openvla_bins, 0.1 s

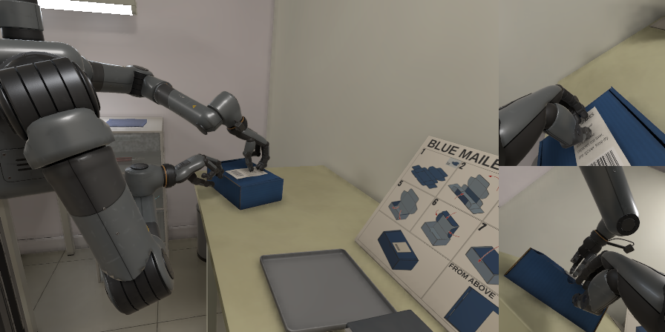R -107 37 919, 64 49 59, 56 -82 7, 18, tips 17 30 123, 25 64 125, 6 64 124, -13 40 66. L 20 2 984, -3 95 32, -86 14 -49, 16, tips 17 -31 124, 25 -64 125, 6 -63 125, -13 -40 67. Base. Camera 407, 4 -95 -32

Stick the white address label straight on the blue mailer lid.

131 132 131 128 126 129 46 128 128 128 128 128 128 128 128 128 128 128 128 126 128 127 128 128 128 51 128 128 128 128 128 128 128 128 128 128 128 128 128 128 128
